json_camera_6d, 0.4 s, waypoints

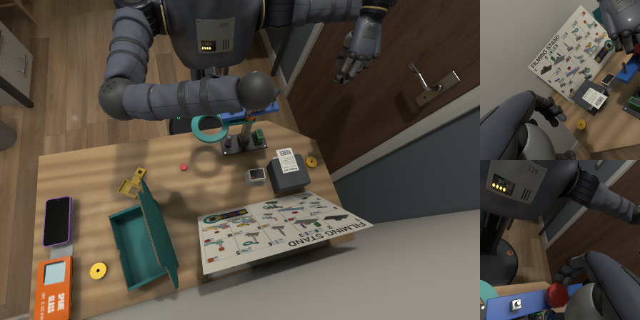R 36 -157 641, -11 35 93, 39 -85 36, 41, tips 15 19 124, 23 75 125, 7 75 125, -10 41 66, -21 39 59. L 281 -254 625, -12 36 92, 10 -92 38, 43, tips 14 -18 124, 24 -76 126, 6 -76 125, -10 -40 66, -22 -39 59. Base. Camera 784, 12 -36 -92
{"right": {"position": [0.036, -0.157, 0.641], "rotation": [-0.913, -0.405, 0.044, 0.392, -0.846, 0.361], "gripper": 0.041, "thumb": [0.015, 0.019, 0.124], "index": [0.023, 0.075, 0.125], "middle": [0.007, 0.075, 0.125], "ring": [-0.010, 0.041, 0.066], "little": [-0.021, 0.039, 0.059]}, "left": {"position": [0.281, -0.254, 0.625], "rotation": [-0.988, -0.139, -0.070, 0.103, -0.921, 0.376], "gripper": 0.043, "thumb": [0.014, -0.018, 0.124], "index": [0.024, -0.076, 0.126], "middle": [0.006, -0.076, 0.125], "ring": [-0.010, -0.040, 0.066], "little": [-0.022, -0.039, 0.059]}, "base": [0.000, 0.000, 0.000]}

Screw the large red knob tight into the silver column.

{"right": {"position": [0.036, -0.157, 0.640], "rotation": [-0.991, 0.037, -0.126, -0.079, -0.934, 0.347], "gripper": 0.041, "thumb": [0.015, 0.018, 0.124], "index": [0.023, 0.075, 0.125], "middle": [0.006, 0.075, 0.125], "ring": [-0.010, 0.041, 0.066], "little": [-0.021, 0.039, 0.059]}, "left": {"position": [0.281, -0.254, 0.625], "rotation": [-0.988, -0.139, -0.071, 0.103, -0.921, 0.376], "gripper": 0.043, "thumb": [0.014, -0.018, 0.124], "index": [0.024, -0.076, 0.126], "middle": [0.006, -0.076, 0.125], "ring": [-0.010, -0.040, 0.066], "little": [-0.022, -0.039, 0.059]}, "base": [0.000, 0.000, 0.000]}
